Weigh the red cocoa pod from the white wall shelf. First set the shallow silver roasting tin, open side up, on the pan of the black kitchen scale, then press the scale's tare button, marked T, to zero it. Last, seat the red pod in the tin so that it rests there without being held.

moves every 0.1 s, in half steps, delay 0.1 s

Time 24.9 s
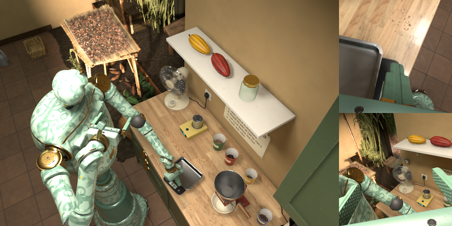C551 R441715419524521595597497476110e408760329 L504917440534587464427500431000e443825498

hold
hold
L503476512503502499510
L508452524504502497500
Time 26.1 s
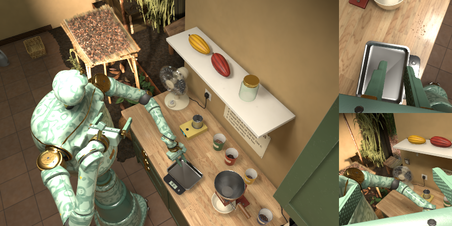C551 R441714419524521595597497476110e408760329 L510879459538588472425512435027e453814533

L515402552510502498500
L516404550510504498506
L517402548508504497500
L516402550508502497506
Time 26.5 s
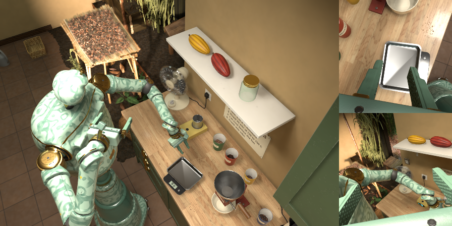C551 R441714419524521595597497476110e408760329 L513858470540589477424518438039e457802544

L516402550511502496500
L516402550511504496506
L518402551508504497500
L518404551508502497506
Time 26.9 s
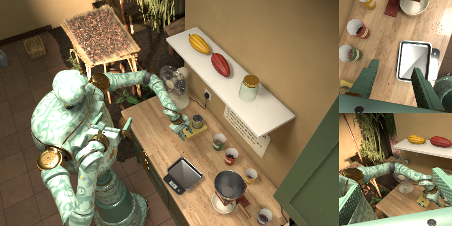C551 R441714419524521595597497476110e408760329 L517837481542589482423524441051e459789553

L518402551511502496500
L518404551511502496505
L518404551508504497500
L518404551508504497506
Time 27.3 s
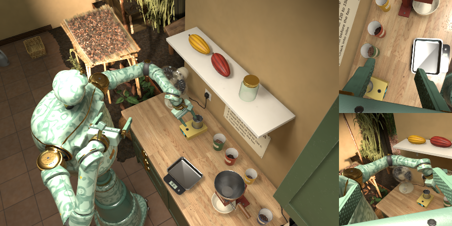C551 R441714419524521595597497476110e408760329 L520818491544589487423530444062e458777559

L519404552511502496500
L519406552511502496506
L519408552511502496500
L523408553509502495506
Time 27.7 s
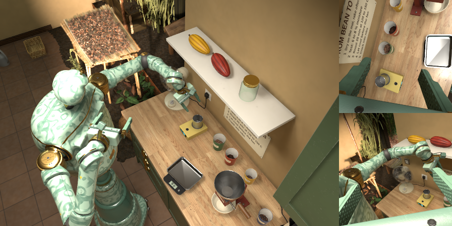C551 R441714419524521595597497476110e408760329 L524795504546589492422536448074e457767562

L524408556509504495500
L524410556512504495505
L526412557512502495500
L528412561512502495505
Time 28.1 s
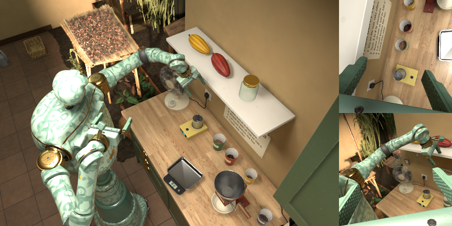C551 R441714419524521595597497476110e408760329 L529777514548587497422541453085e456757563

L534416563513504495500
L538424568514504494503
L548440575514504494500
L558458577515504492500
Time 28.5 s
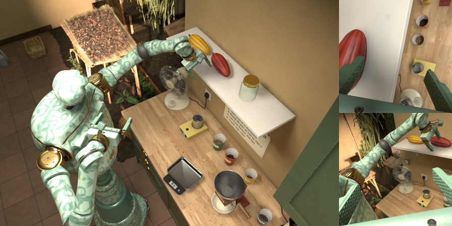C551 R441714419524521595597497476110e408760329 L536759528552586503423548459093e456748561

L567482577515504492500
L571502574517504493500
L558510559514504494500
L538508541510502494500
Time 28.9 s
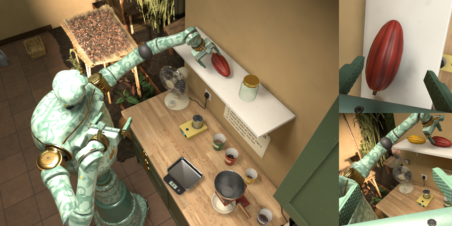C551 R441714419524521595597497476110e408760329 L551755547556582511424556468093e459744556

L519504520
hold
hold
hold
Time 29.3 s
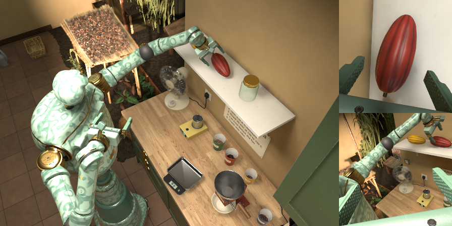C551 R441714419524521595597497476110e408760329 L555755551558581513425559471093e460744554

L512518503
L523536507
L530546508
L531546509
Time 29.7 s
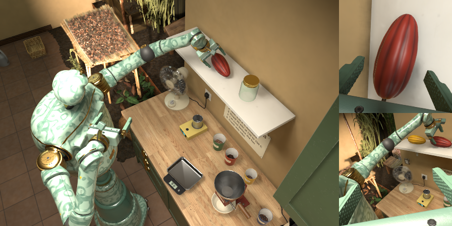C551 R441714419524521595597497476110e408760329 L558760552558581514425559470093e462746553

L527540509
L522534506500500500497
L518528504
L514522503501500498497
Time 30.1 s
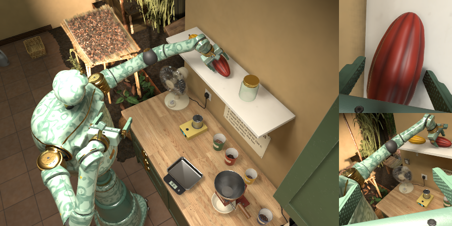C551 R442714419524521595597497476110e408760329 L564769554557581513424558470090e465750550

L508514502
L502506501500500500497
hold
L496500500500500500497
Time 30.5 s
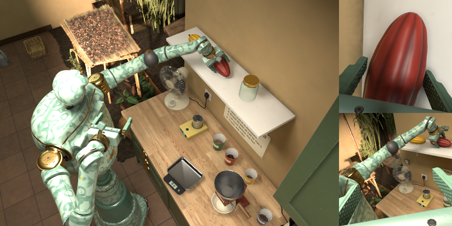C551 R442714419524521595597497476110e408760329 L566772554558581514425559470084e466751548

L496500498
L498502499500500500497
hold
L499500502500500500497
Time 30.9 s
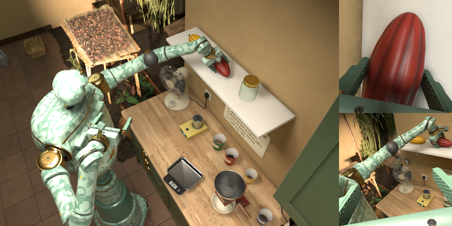C551 R441714419524521595597497476110e408760329 L566772554558581514425559470078e466751548

hold
L497500501500500500497
hold
hold
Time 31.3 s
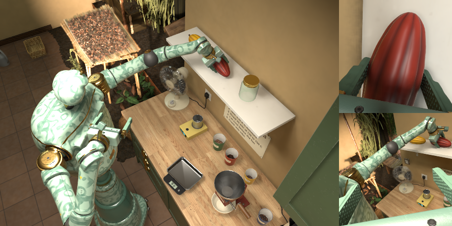C551 R441714419524521595597497476110e408760329 L566773554558581514425559471075e466751549

L499500502500500500497
hold
L492488498
L480470495
L469452487
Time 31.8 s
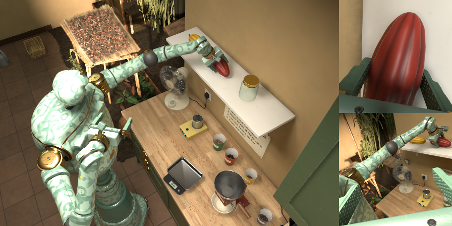C551 R442715419524521595597497476110e408760329 L565771553558581514425559471073e465751549

L453444473
L440452449499502502500
L436468426
L436480413498502504500e491498514
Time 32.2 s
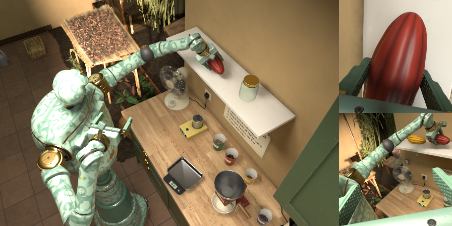C551 R441714420524521595597497477110e408760329 L554762546557581513424558471073e461748555

L434484408499502506500e493490505
L434484408e492480503
L433484409498500504500e498476495
L431488409497502505500
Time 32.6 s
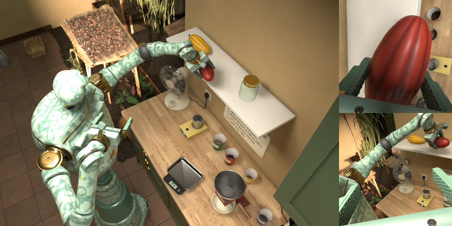C551 R442714419524521595597497477110e408760329 L543760528555583512422556471073e459746558

L432496407497502505500
L436510409497502505500
L441528411
L447550416500502504500e511498481
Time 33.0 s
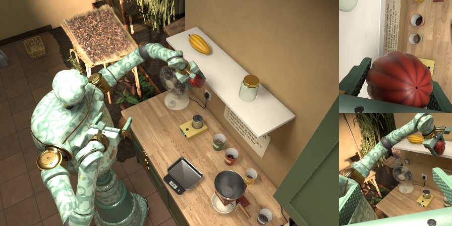C551 R441714419524521595597497477110e408760329 L527761506552585510420552471073e460743555

L452564425499502506497e514508480
L456576434497502505500
L465586443498502504500
L474592454498502504500
